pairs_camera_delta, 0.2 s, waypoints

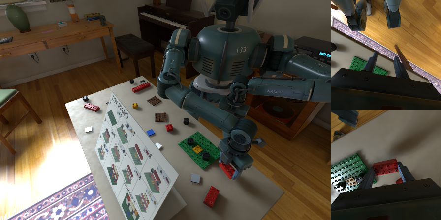R 239 220 625, 3 75 66, 42 59 -69, 62. L 285 64 751, 4 75 66, 81 37 -46, 45. Base. Camera 633, -4 -75 -66

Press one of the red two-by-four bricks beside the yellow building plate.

R: position x=-30 y=-30 z=-5 rotation rx=-0.1 ry=-2.2 rz=-2.0 grip=-13 | base forward=+0 left=+0 turn_left=+0.0
